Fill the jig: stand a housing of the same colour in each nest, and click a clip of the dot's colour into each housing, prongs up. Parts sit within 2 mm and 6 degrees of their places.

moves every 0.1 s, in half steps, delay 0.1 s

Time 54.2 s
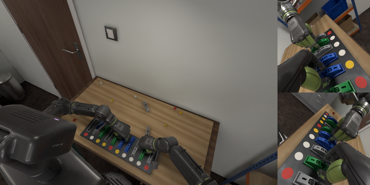C548 R502709331497600504412495548005t516533624i516560626m507545562r490543556l478541551e559643255 L474708348505600499410505542006t515468625i516441627m507455562r490457556l478458551e381677383

Rt500492500i500508499m500500502r500499502l500499501 Lt500508500i499491499m500500502r500501502l500501501
R498498498t500491500i499508499m500499507r500497503l501498505 Lt500509500i499490499m500501507r501503503l501502505
Rt500492500i499505500m500499506r500498506 Lt500507500i499494499m500501505r500501505l500501503
Rt499499500i499501500m499500506r500499504 Lt500499500m499500506r500501503l501502504
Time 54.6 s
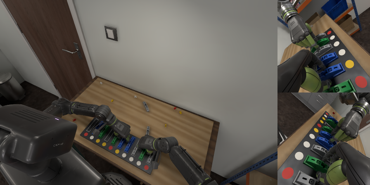C548 R502709331497600504412495548016t515524624i516568625m507544567r490541558l478540554e559643255 L474708348505600499410505542018t515477624i516432625m507456567r490459558l478460554e380677383

Rt500502501m499500505l500500502 Lm499500506r500499504l501502503
Ri500499500m500500502r500500502l500500502 Li500501500r500499504l501501503
R500496500m500500502 L498496498m500500502r500499503
Rt500501500m500500502r500500502l500500502 L498494498m500500501r500500502l500500502
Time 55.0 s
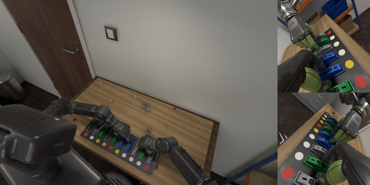C548 R502709331497600504412495548016t515525625i515569625m506544571r490540562l478539557e559643255 L474708348505600499410505542016t515475624i516431625m506457573r490458563l479461558e380677383

R498486500r500500502e502488500 L500484500m500500501
R498470500m500500502r500500502l500500502 L500468500r500501501l500500501e509482513
R498456504500498500500r500500502 L503454508500496500500r500501501
R499450510500494500500l501500501 L511448523500488500500
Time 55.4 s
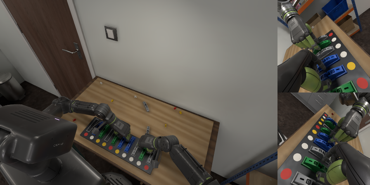C548 R502704331497600504412495548015t515526625i515568625m506544574r490540565l478539559e559641255 L474703348505600499409505542015t515475624i516432625m506457574r490459565l478461559e381676385

R502456518500492500500 L523454543500482500500r500501501
R505470529500490500500 L533470564500476500500
R506484535500488500500 L539484577500472500500
R506494539498488500500 L543492583500472500500
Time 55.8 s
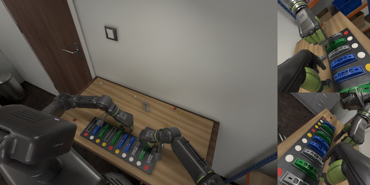C548 R503697336496600504409495541015t515526625i515568625m506544574r490540566l479539560e559638258 L480695360505600500404505528015t515475624i516432625m506457574r490460566l478461559e385671388

R506498539498488500500 L542498585500472500500
R506500537500488500500 L542498585500474498500
R506498537500488500500 L542498585500474498500
R506498537500488500500e489502547 L544498586502472498500
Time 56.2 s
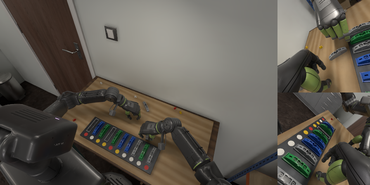C548 R505696345496600502406495533015t515526625i515568625m506544574r490540566l479539560e558640268 L490695379505600500400505508015t515475624i516432625m506457574r490460566l478461559e390670389

R506498539500490500500e489496543 L544498586502472500500
R508498539500490500500 L544498586500472500500
R508498535500488500500 L543498581500472498500
R506498533500488500500 L539498577502472498500
